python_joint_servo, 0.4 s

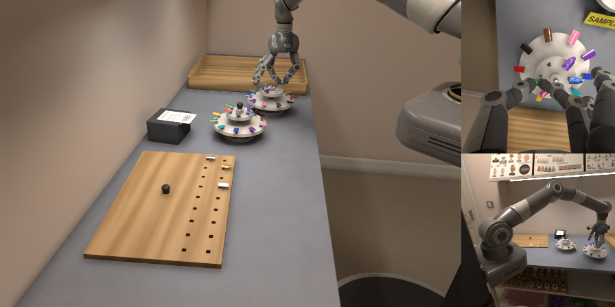R joints -2 64 -34 59 9 78 -97, 749 -183 138, -3 -4 -100, 69 72 -5, 5, tips 0 -16 176, 30 100 174, 0 12 179, -30 100 173. Torso joints 776. Base. Camera -113 880 580, 63 -59 -50, -67 -74 2
arm.servo_j([-0.038, 1.122, -0.593, 1.032, 0.157, 1.353, -1.687])
arm.gripper.move(0.005)
arm.move_thumb(0.000, -0.016, 0.176)
arm.move_index(0.030, 0.100, 0.174)
arm.move_middle(0.000, 0.012, 0.179)
arm.move_ring(-0.030, 0.100, 0.173)
torso.move(0.776)
base.move(0.000, 0.000, 0.000)

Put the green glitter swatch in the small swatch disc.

arm.servo_j([-0.035, 1.136, -0.585, 1.037, 0.169, 1.328, -1.681])
arm.gripper.move(0.000)
arm.move_thumb(0.000, -0.011, 0.174)
arm.move_middle(0.000, 0.004, 0.175)
